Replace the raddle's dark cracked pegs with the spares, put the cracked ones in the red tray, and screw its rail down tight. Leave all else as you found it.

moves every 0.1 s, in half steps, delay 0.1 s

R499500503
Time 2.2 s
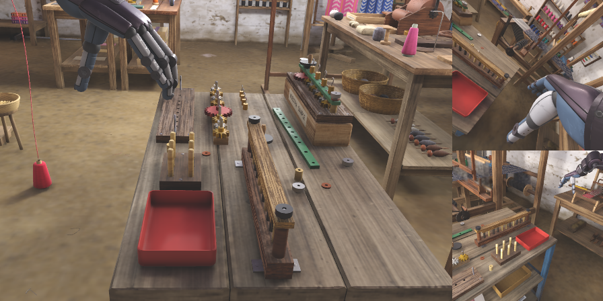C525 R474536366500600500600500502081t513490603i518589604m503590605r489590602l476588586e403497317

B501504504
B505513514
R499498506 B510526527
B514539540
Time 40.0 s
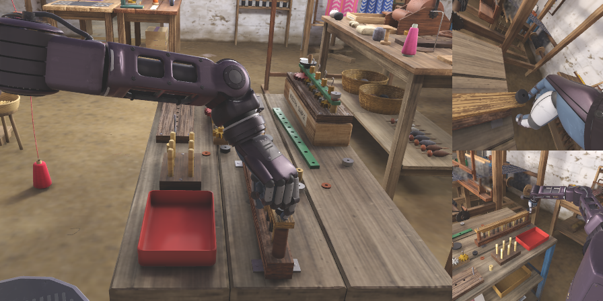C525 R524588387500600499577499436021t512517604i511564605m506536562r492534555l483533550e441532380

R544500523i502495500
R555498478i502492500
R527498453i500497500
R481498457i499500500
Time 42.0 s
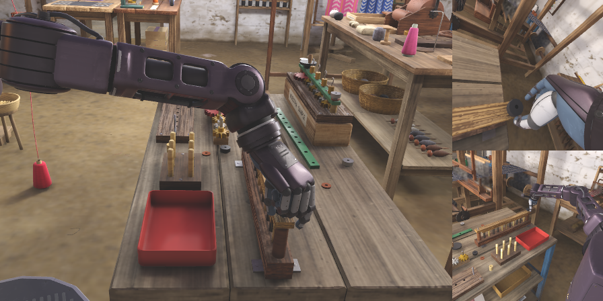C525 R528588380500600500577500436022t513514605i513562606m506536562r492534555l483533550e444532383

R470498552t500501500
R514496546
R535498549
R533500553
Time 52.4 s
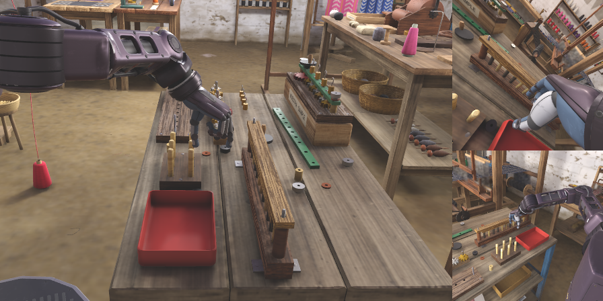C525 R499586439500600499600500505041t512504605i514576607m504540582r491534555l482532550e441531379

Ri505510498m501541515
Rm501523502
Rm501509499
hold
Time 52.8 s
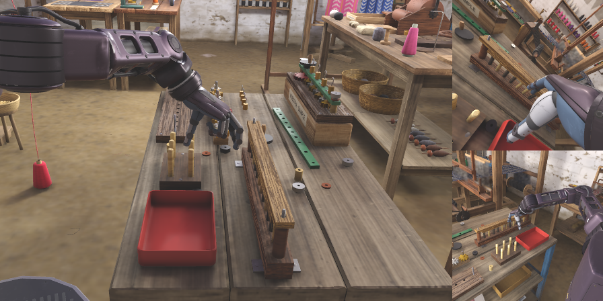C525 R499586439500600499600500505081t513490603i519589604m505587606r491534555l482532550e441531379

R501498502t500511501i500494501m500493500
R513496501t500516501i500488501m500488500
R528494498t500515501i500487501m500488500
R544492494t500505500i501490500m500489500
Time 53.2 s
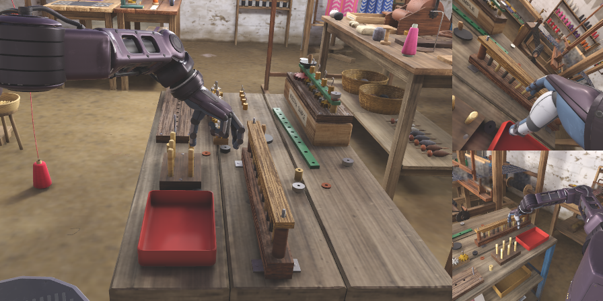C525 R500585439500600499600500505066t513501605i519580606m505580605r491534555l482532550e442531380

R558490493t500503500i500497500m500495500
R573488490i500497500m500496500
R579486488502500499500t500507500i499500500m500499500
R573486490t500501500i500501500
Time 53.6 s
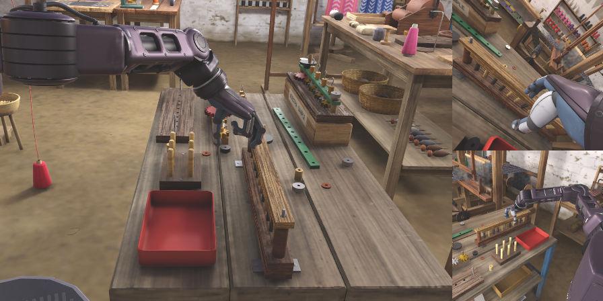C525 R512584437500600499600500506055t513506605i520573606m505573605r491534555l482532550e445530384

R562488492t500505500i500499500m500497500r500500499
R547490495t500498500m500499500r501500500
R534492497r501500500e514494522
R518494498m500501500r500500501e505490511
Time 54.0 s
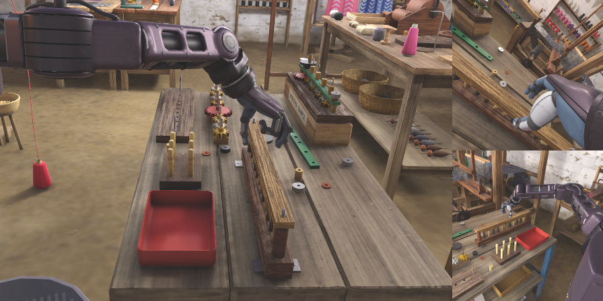C525 R524582435500600500600500506051t513509605i520573606m505571605r492534555l482532550e449529389

Re503496505
Rr499500500
hold
hold
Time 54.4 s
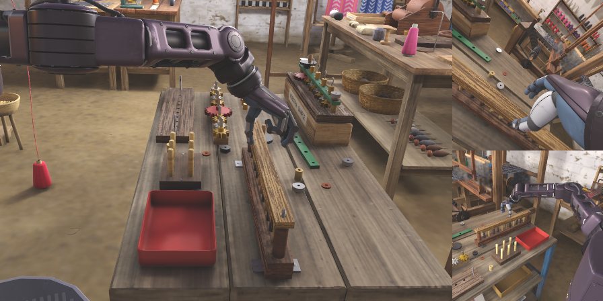C525 R525581435500600500600500505053t513507605i520572606m505572605r491534556l482532550e450528391

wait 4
R497520499t500505500i500497500m500495500
R499540498
R499552498i500496500m500495500
R500548500t500504500i500496500m500495500
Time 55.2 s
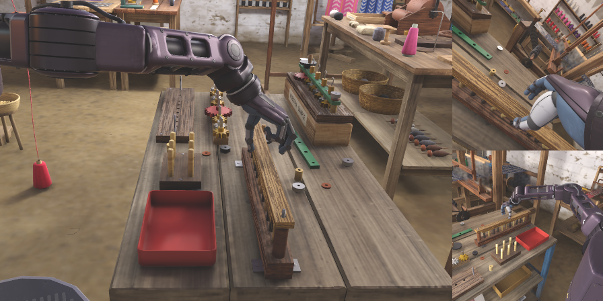C525 R525586435500600500600500505046t513511605i520570606m505568605r491534556l482532550e450530391

R499540503t500504500i500496500m500495500
R497528502i500495500m500495500
R498514501t500504500i500495500m500495500
Rt499504500i500494500m500495500
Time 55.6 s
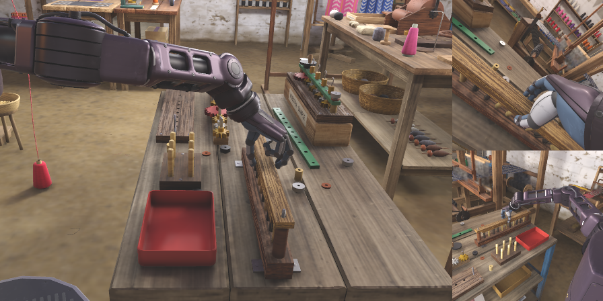C525 R525593435500600500600500506036t513515605i519565606m505562605r491534556l482532550e451533392

Rt499504500i500494500m500495500
Rt500504500i500494500m500495500
Rt500502500i500494500m500499500
Rt500500499i500493500
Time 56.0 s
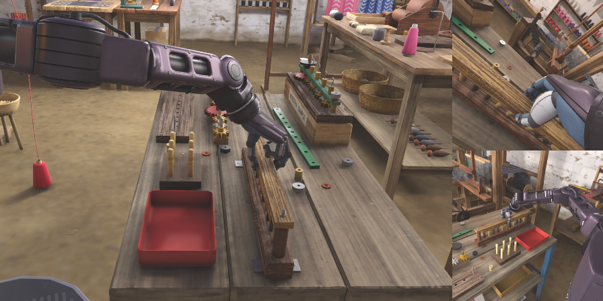C525 R526594435500600500600500505028t512518605i520558606m505558606r491534556l482532550e451533392

Rt500506499i500497499m500497499
Rt501513497i500495498m500494498r500500498l500501498
Rt502519496i499493497m500491497l501500498
Ri499492497r500500497l501500498
R497492502i499491498l501500498
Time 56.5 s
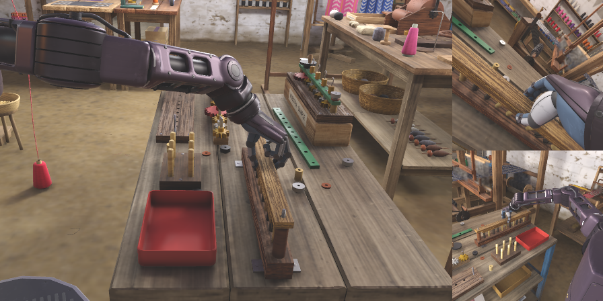C525 R526594435500600500600500505025t513519604i520557605m505557605r491534554l482533548e451533392

R497486502r500500498
R497476502i499491498r500500498l500500498
R497468499r500500498l500500498
R497462499
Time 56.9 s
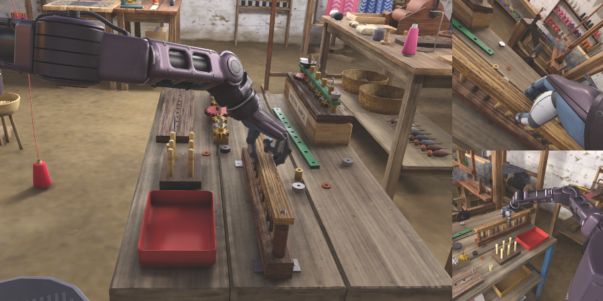C525 R526591435500600500600500505025t513519605i520557606m505557605r492534551l482533546e451532392

R498460501r500500498l500501498
R497464502
R497470502
R497480502r500501498l500501499
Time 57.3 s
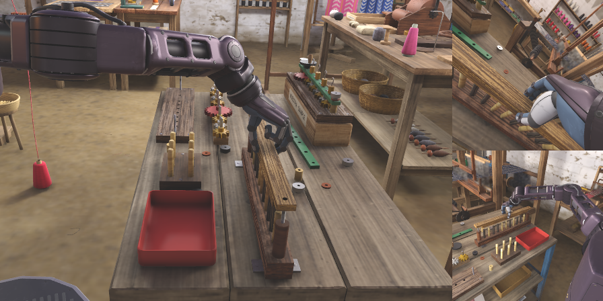C525 R526585435500600500600500505025t513519605i520557606m505557605r492534549l482534544e450530391

hold
hold
R498498501500498500500
hold
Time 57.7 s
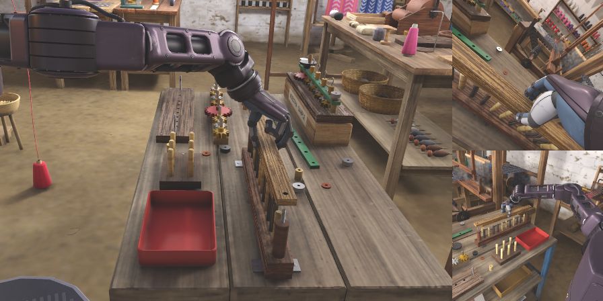C525 R526583435500600500600500505025t513519605i520557606m505557605r492534548l482535543e450529391

hold
hold
Rr500501499l501499501
hold
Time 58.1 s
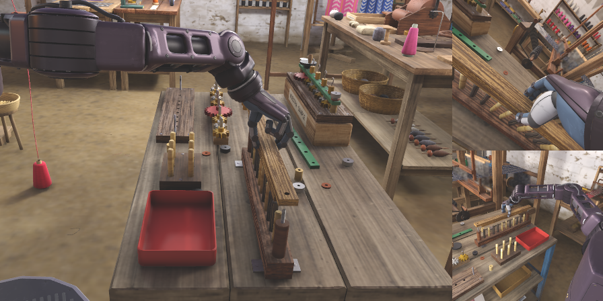C525 R526583435500600500600500506025t513519605i520557606m505557605r492535548l482535543e450529391

hold
Rl501499501
hold
Rl501499501
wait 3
R484496506
R470496508
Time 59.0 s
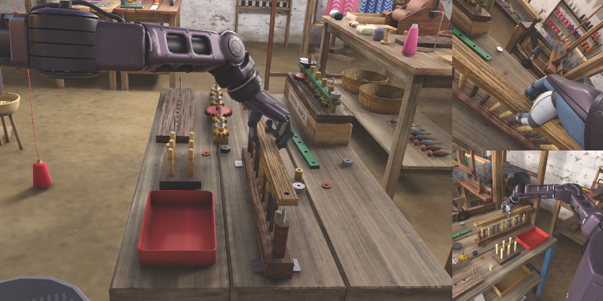C525 R526583435500600500600500506025t513519605i520557606m505557605r492535547l483533545e450530391

R448496513
R433498516500502500500
R422514521e478498471
R421536519
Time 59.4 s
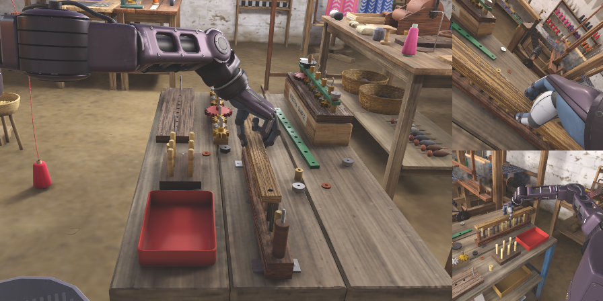C525 R518583437500600500600500506025t513519605i520557606m505557605r492535547l483533545e447529387

R444574513
R470600508
R492608503
R497596502
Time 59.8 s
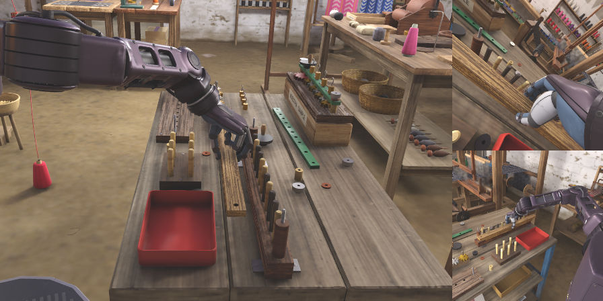C525 R507595439500600500600500505025t513519605i520557606m505557605r492535547l483533545e445533384

R498576501
R498558501
R498538501
R498522501
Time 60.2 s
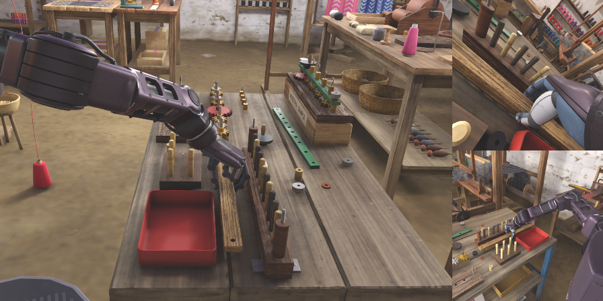C525 R507611439500600500600500505025t513519605i520557606m505557605r492535547l483533545e448539387

R498508501
hold
hold
hold
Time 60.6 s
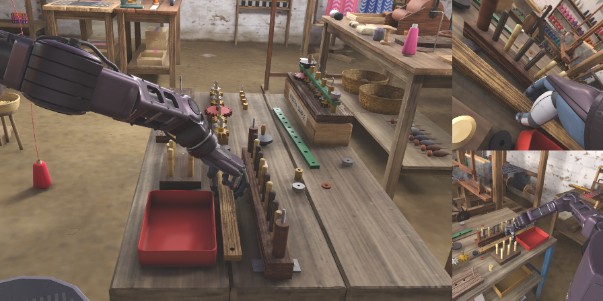C525 R507614439500600500600500506025t513519605i520557606m505557605r492535547l483533545e448540388

Rt501509499i499495499m500496499
Rt499500500i500499500m500499500
Rt500498500i500502500m500502500
Rt500496500i500504500m500504500
Rt500494499i500510499m500509499r500500501l500500501
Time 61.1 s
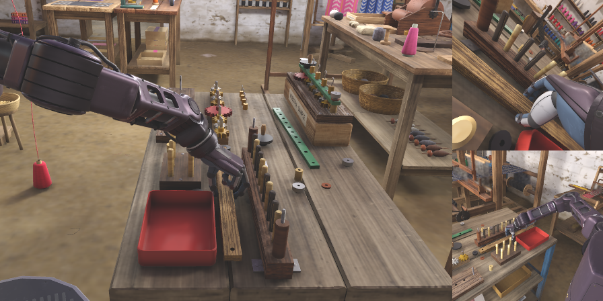C525 R507614439500600500600500506029t513516605i520558606m506558606r492535547l483533545e448540388

Ri500508500m500507500r500498503l500500503
R498500501t500499500i500504500r500499505
Rm500501500r500499503
Rr500500502l500500502
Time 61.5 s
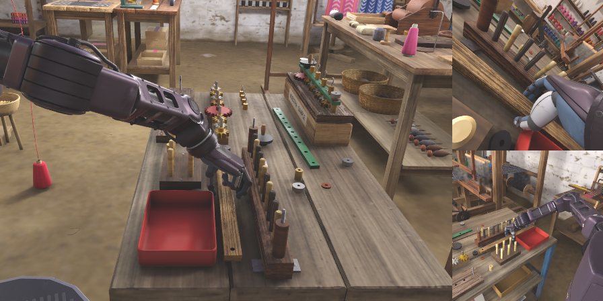C525 R507614439500600500600500505041t512512604i520566606m506565605r492534551l482532547e448540388

Rr500500502
R498492501
R498480501r500500502l500500501
R497460502r500500502
R497438507e493472493
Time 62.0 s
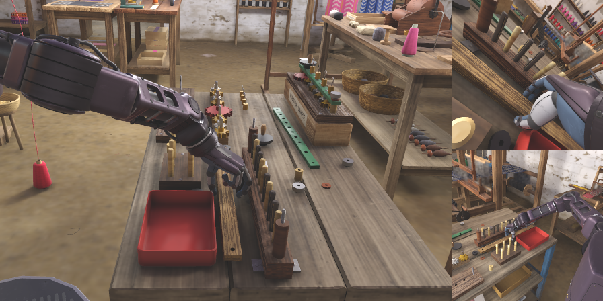C525 R507613439500600500600500505039t513513605i520565606m506565605r492534553l482532549e448540387

R498424526e502466503
R496420555r500500501e514462524
R495422583
R496428599
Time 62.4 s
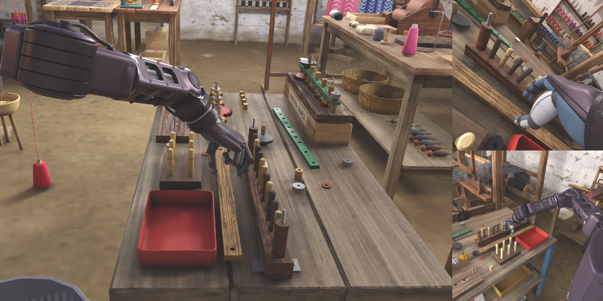C525 R507600444500600501600500505039t513513605i520565606m506565605r492534555l482532550e448534388

R515438601
R541458600
R564480592
R576496584
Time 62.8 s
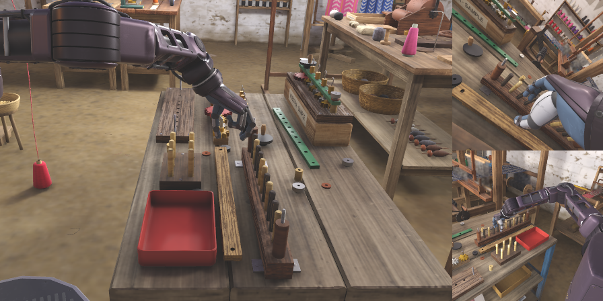C525 R510589462500600500600500505039t513513605i520565606m506565605r492534555l482532550e455528402

R566518566
R542540542
R518550517
R504544502
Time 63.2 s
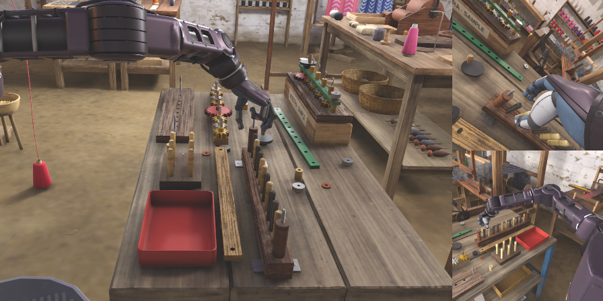C525 R522591475499600500600501505039t513513605i520565606m506565605r492534555l482532550e461531419

R499526498
hold
hold
hold
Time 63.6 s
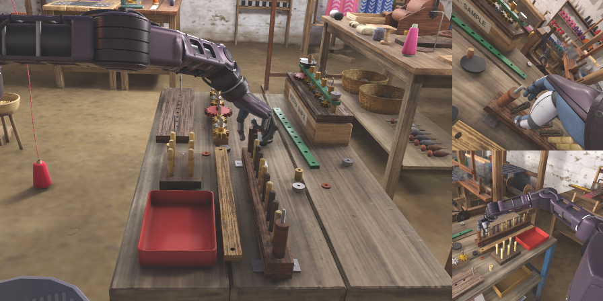C525 R523598475500600500600500505039t513513605i520565606m506565605r492534555l482532550e461535420

R500498500t500505500i500494500m500495500
hold
Rt500505500i500494500m500495500
R498500501t500505500i500494500m500495500
Rt500505500i500494500m500495500
